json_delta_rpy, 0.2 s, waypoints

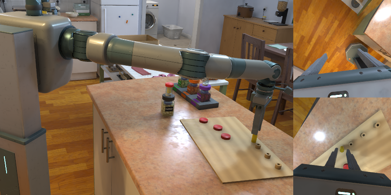R 316 -910 68, -1 0 -100, -99 16 1, 36. L 458 311 306, 0 0 -100, 0 -100 0, 128. Base. Camera -928 -935 668, 85 36 -39, 41 -91 5

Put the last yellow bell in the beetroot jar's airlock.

{"right": {"position": {"x": 0.6, "y": 0.4, "z": -12.3}}, "left": {"position": {"x": -0.1, "y": 0.0, "z": 0.1}, "rotation": {"roll": 0.0, "pitch": 0.1, "yaw": 0.0}}}
